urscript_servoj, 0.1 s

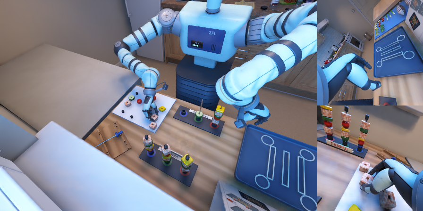R joints 64 52 -66 114 53 -74 123, 526 -79 30, 8 42 -91, 99 -17 0, 16, tips 13 19 104, 13 57 105, 6 37 62. L joints 127 55 -124 85 -110 130 -69, 497 295 201, -4 -2 -100, 54 -84 0, 27, tips 13 -12 105, 12 -66 105, 5 -36 62. Torso joints 228. Base. Camera 857 199 634, -52 -38 -77, -51 86 -8
servoj([1.1250, 0.9115, -1.1585, 1.9858, 0.9239, -1.3002, 2.1481]) # right
rq_move(205) # right
set_thumb([0.013, 0.019, 0.104]) # right
set_index([0.013, 0.057, 0.105]) # right
set_middle([0.006, 0.037, 0.062]) # right
servoj([2.2173, 0.9685, -2.1600, 1.4789, -1.9231, 2.2745, -1.1972]) # left
rq_move(171) # left
set_thumb([0.013, -0.012, 0.105]) # left
set_index([0.012, -0.066, 0.105]) # left
set_middle([0.005, -0.036, 0.062]) # left
set_torso([0.228])
set_base([0.000, 0.000, 0.0000])

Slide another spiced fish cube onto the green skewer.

servoj([1.1450, 0.9201, -1.1484, 2.0012, 0.9584, -1.3230, 2.1530]) # right
rq_move(255) # right
set_thumb([0.013, 0.028, 0.102]) # right
set_index([0.014, 0.050, 0.104]) # right
set_middle([0.006, 0.037, 0.059]) # right
servoj([2.2177, 0.9691, -2.1601, 1.4800, -1.9233, 2.2745, -1.1966]) # left
rq_move(169) # left
set_thumb([0.012, -0.012, 0.105]) # left
set_middle([0.005, -0.037, 0.062]) # left
